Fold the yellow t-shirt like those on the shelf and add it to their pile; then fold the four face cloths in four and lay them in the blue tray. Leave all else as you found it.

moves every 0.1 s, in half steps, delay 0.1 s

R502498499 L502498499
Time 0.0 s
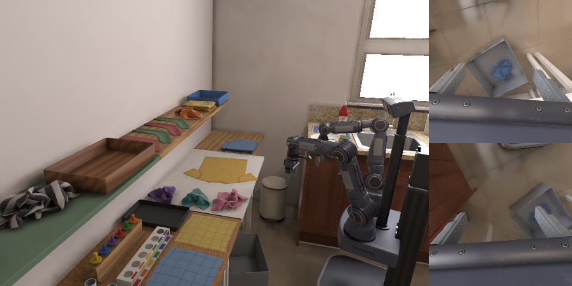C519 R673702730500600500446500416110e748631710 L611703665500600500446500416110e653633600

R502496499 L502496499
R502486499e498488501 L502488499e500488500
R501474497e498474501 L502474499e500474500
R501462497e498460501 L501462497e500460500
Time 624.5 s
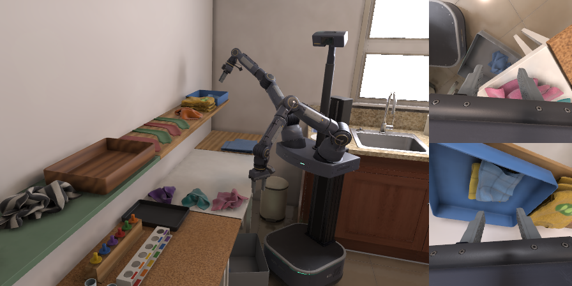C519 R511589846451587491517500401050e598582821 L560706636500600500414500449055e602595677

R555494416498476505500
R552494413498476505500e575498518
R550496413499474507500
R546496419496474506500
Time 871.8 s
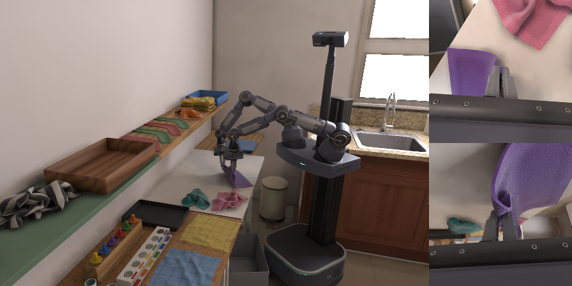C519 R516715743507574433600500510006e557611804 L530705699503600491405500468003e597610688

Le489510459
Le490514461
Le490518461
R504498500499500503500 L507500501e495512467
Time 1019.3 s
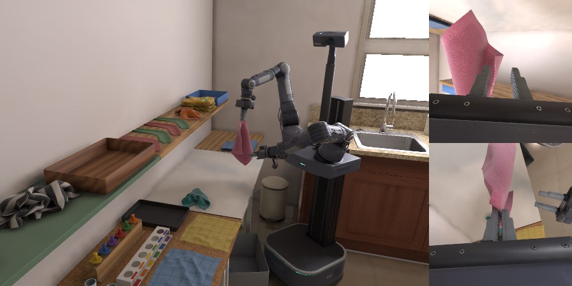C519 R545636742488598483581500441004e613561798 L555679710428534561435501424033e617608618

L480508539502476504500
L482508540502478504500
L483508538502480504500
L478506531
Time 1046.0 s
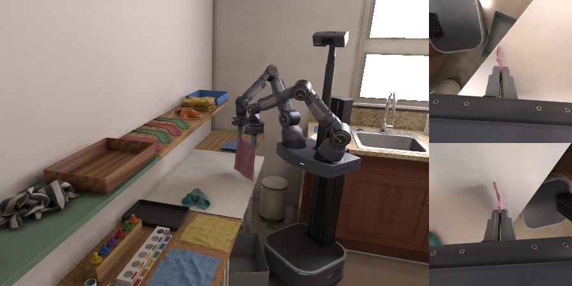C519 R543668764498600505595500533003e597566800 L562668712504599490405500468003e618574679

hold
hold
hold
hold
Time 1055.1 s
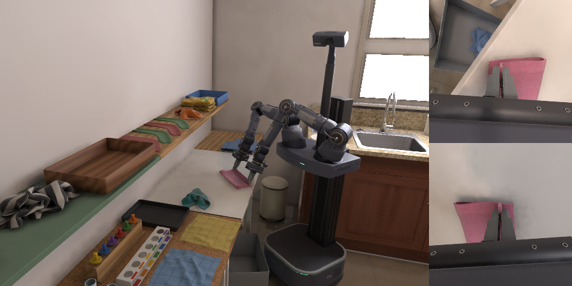C519 R536730765460591492586541530007e583636833 L557730711466591477413460470008e612607719

R504500498 L504500500
R504498500500500500506 L505498502500500500513
R510492502 L510494504
R517486504 L514486507
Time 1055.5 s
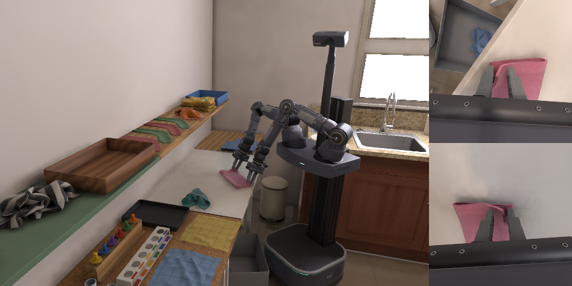C519 R537730765460591491586540530021e584636833 L557730711466591477413460470021e612607720

R519480503e508478503 L518480507
R520480502500500500503 L518478507
R521480504 L518480507
R521476504500500500506 L518478507500500500509
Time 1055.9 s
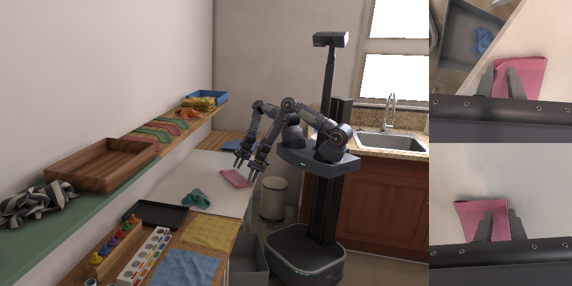C519 R541727766460591491586541530024e586632834 L561727713466591477413460470021e615603721

R523462508 L523464508
R525452507 L525450509
R519464505 L519462505
R509484501
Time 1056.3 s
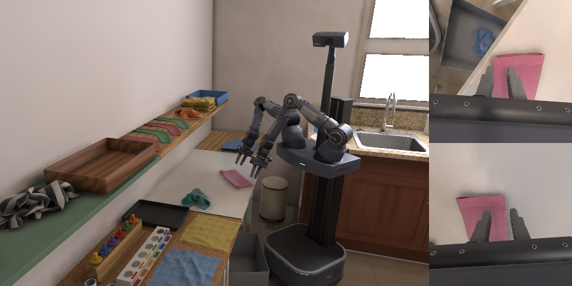C519 R545719768460591492586541530030e590624835 L565719714465591477413460470021e620595721

hold
hold
hold
hold
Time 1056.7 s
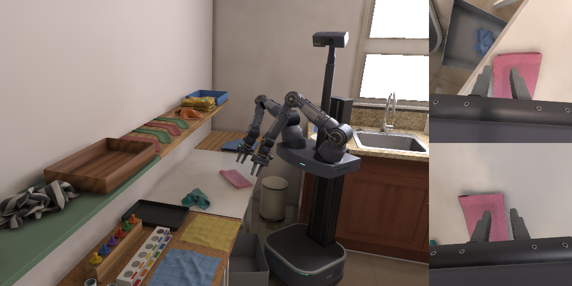C519 R545719768460591491586541530030e590624835 L565719714466591477413460470030e620595721

R499500487493514499506 L508488479507498491500
R499500477484528498512 L514478457514496481500
R497502467481534497500 L516470441518494477500
R496502469481534497519 L519472442518496475500
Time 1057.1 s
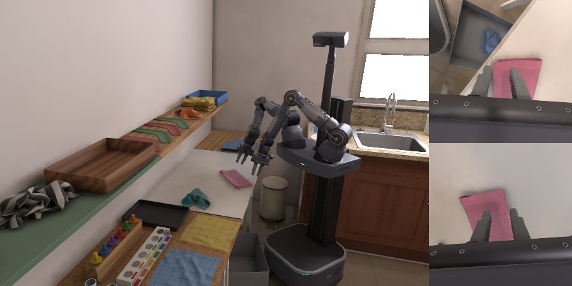C519 R544719763460591490591541510044e590630836 L567715706478596485410474465030e613589704

R496502469481532497500 L518472445518496475500
R496500471479534496506e500542500 L520472444518496475500
R496500471480534498500e492528497 L518472445518496475500
R496500471480534498506e482518488 L516472441516494476504
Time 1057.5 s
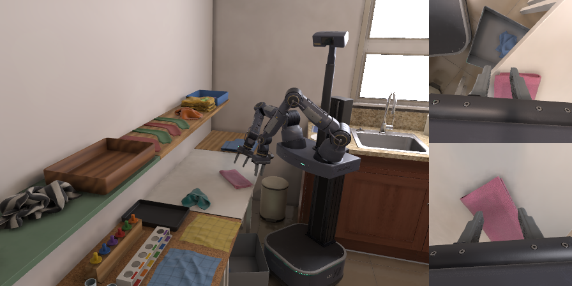C519 R543720758459590486591539485055e589639835 L570710696493600495408492461030e608585676

R496502469481532497500e477516488 L504480429511494485500
R496500469481534495507e477516488 L495488417506494493508
R496502471481534495500e477514488 L488496410502494499500
R496500471481534497506e477514486 L487496408500494500504
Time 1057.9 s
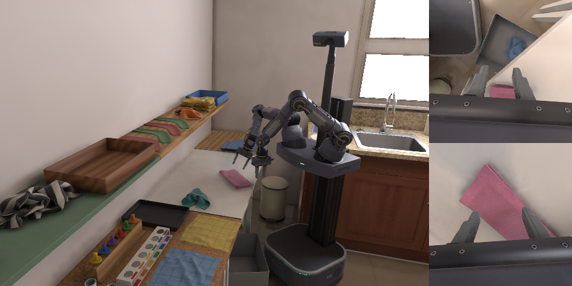C519 R542720752458590484585532459068e584642833 L569707680501600500410501457038e610585657

R496500471480532498500e481514486 L486496406498494501500
R496500469480534498507e482520488 L485494404498494501504
R496502471481534497500e478520485 L484494407500494500500
R496502471481534497506e478520483 L484496407500494500504
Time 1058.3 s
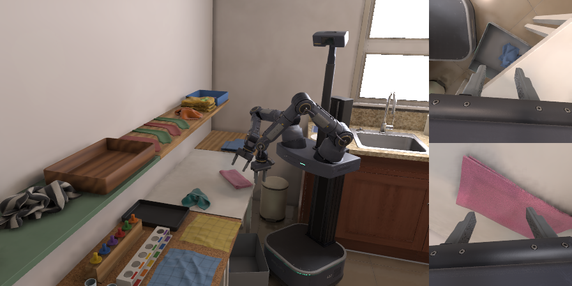C519 R540721745456588482571522434087e580646830 L565706659501600500412501453050e612587645

R496500471481532497500e478514483 L485496409
R495500472480532498506e480514483 L487496408498494501505
R495500472480534498500e479516481 L487494408
R496502471479534496507e480520478 L486496412500494500500
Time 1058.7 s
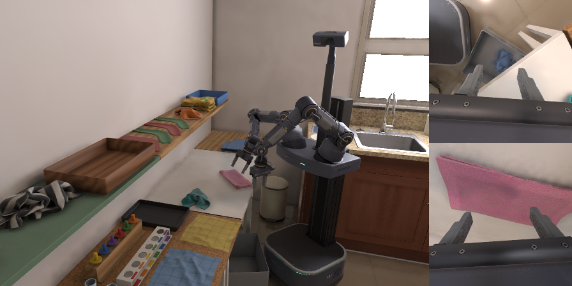C519 R539721740453586480556512418093e576649826 L562706642501600500413500450055e615590635

R496500469481534495500e477522477 L493496442
R495506472481532497500e475516476 L499498477
R488528477488520498500e469508472
R481550486e465498469
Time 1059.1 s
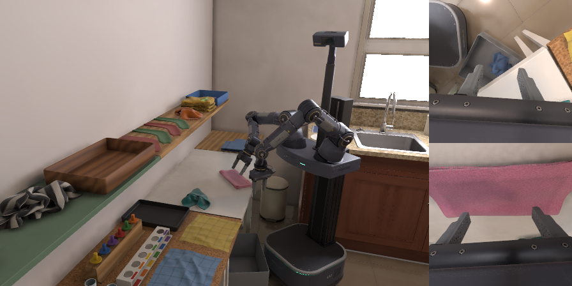C519 R537725734451585480538500408100e571652821 L561705635501600500414501449055e616591632

R486548493e472496475
R497532497e482498484
R502516499e492502492
R503510501e498506496
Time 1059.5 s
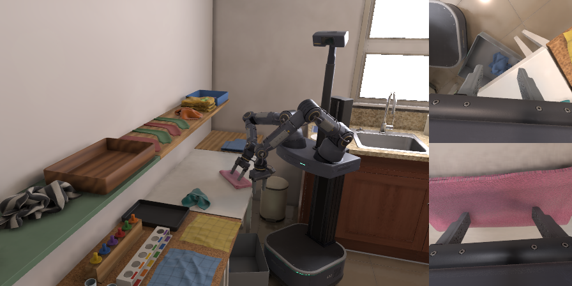C519 R535732734451585480538500408100e567652818 L561705635501600500414501449055e616591632

R503506501e499502498
R503504501
R502502499
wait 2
R502500499500500500495
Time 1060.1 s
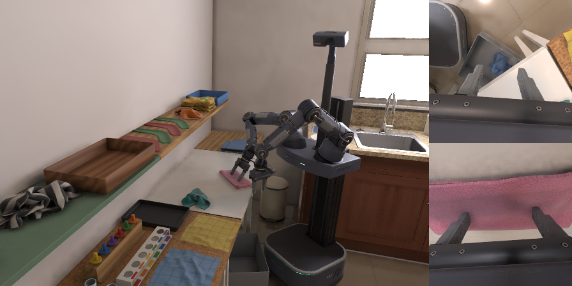C519 R535733734451585480538500408100e567652818 L561705635501600500414501449055e616591632

hold
R502502499500500500495
hold
R503500501
hold
R503500501500500500496
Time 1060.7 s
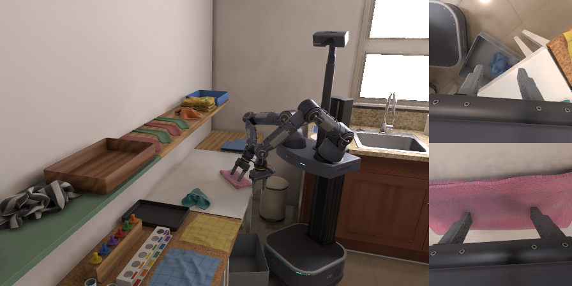C519 R535733734451585480538500408095e567653818 L561705635501600500414501449055e616591632

hold
R502502499500500500496
hold
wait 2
R503500501500500500495
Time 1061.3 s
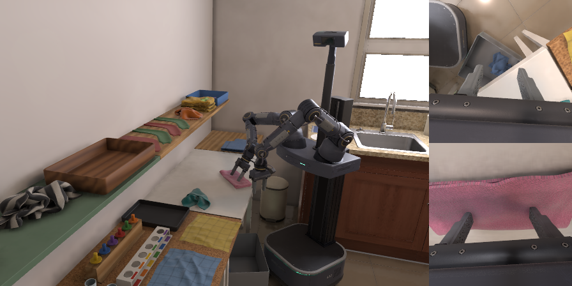C519 R535733734451585480538500408092e567653818 L561705635501600500414501449055e616591632

hold
hold
hold
R502502499500500500497
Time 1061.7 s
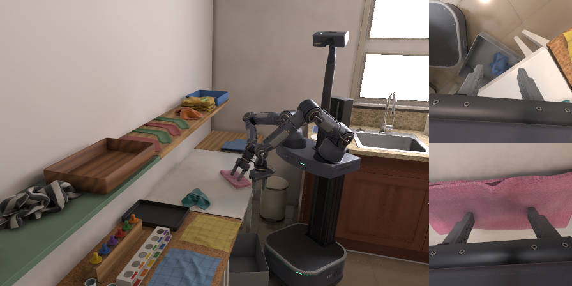C519 R535733734451585479539500408087e567653818 L561705635501600500414501449055e616591632

hold
hold
hold
R502500499500500500495
hold
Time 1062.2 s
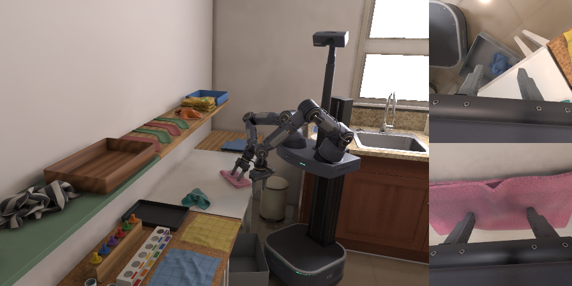C519 R535733734451585479539500408079e567653818 L561705635501600500414501449055e616591632

hold
hold
R503500501500500500496
hold
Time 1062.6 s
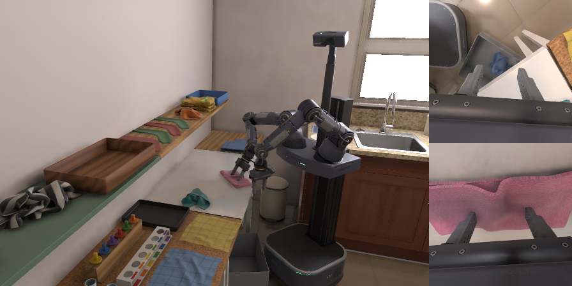C519 R535733734451584479539500408075e567653818 L561705635501600500414501449055e616591632

hold
hold
R502502499502500499496
hold
hold
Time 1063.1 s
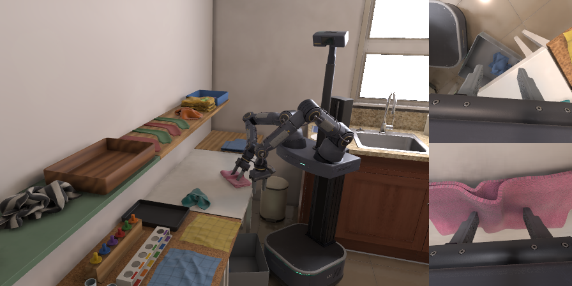C519 R535733734451585480539500408072e567653818 L561705635501600500414501449055e616591632

hold
R503500501500500500496
hold
hold
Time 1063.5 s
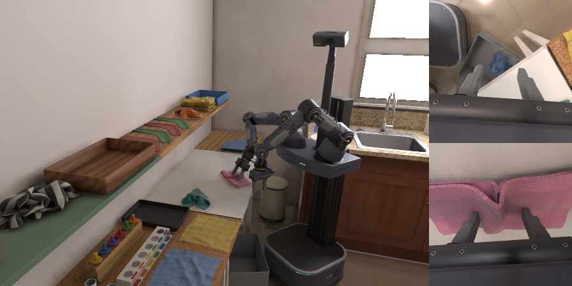C519 R535733734451585480539500408068e567653818 L561705635501600500414501449055e616591632

hold
R502502499500502500495
hold
R502500499
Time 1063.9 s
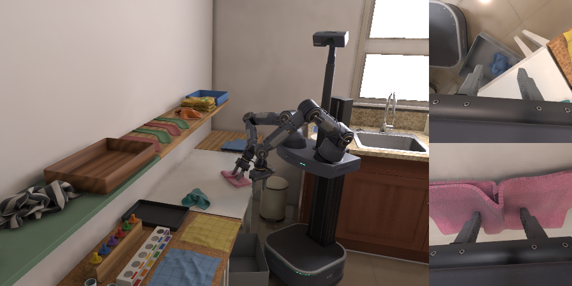C519 R535733734451585480538500407063e567653818 L561705635501600500414501449055e616591632

hold
R502500499500500500496
hold
hold
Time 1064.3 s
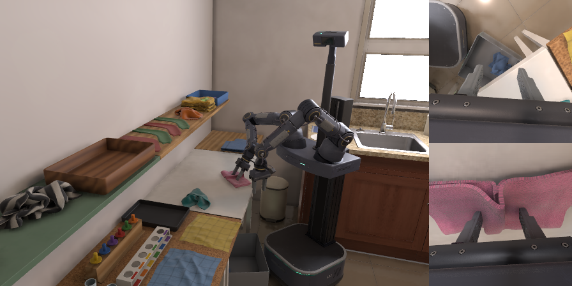C519 R535733734451585480538500407059e567653818 L561705635501600500414501449055e616591632

hold
R503502501500500500496
hold
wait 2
R503500501499500498496
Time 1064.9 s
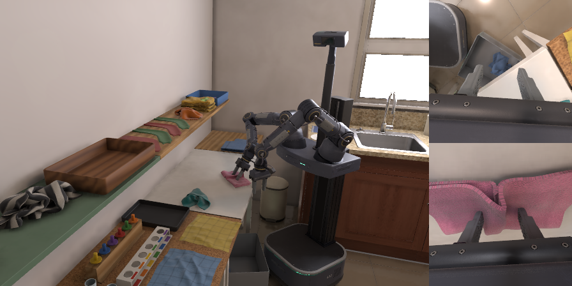C519 R535733734450584480538500408055e567653818 L561705635501600500414501449055e616591632

hold
hold
hold
R502502499502500499496
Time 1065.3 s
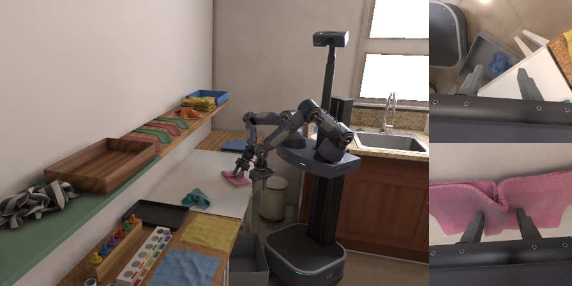C519 R535733734451585479538499408051e567653818 L561705635501600500414501449055e616591632

hold
hold
hold
R503500501500500500495
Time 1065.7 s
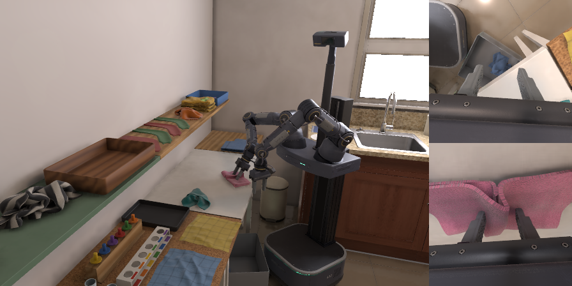C519 R535733734451585480538500408048e567653818 L561705635501600500414501449055e616591632

hold
hold
hold
R502502499500500500496
